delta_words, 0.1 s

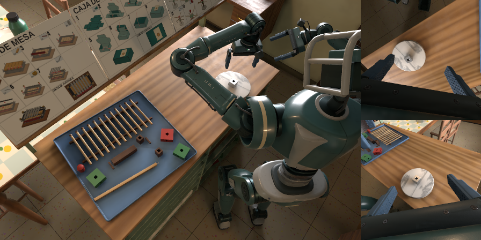R 482 832 942, -83 56 4, -3 -12 99, 110. L 295 804 802, 0 100 0, -99 0 -11, 110. Base. Camera 1916, 4 84 54, 100 -4 0

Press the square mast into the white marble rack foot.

R right 5 down 4 near 14 tipnear 5 ccw 2 tipright 1 L right 0 B500500500
